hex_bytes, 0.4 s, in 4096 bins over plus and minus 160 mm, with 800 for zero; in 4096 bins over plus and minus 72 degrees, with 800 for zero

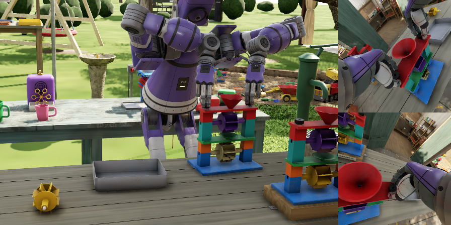R 152 410 1718, 1 100 0, -19 0 -98, 30, tips 16 24 124, 24 69 126, 7 69 126, -10 40 66. L 319 410 1783, 0 100 0, 18 0 98, 32, tips 15 -24 124, 24 -71 125, 6 -69 125, -10 -40 65. Base. Camera 665, 1 25 97, 100 -4 0

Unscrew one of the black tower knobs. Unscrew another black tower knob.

7F97FB7FD7FF7F89C3EE27F78558018017938017FC79E7F78008008007FB7F78017FD803979CB88037BB8008008448007FF847803800800800800800800
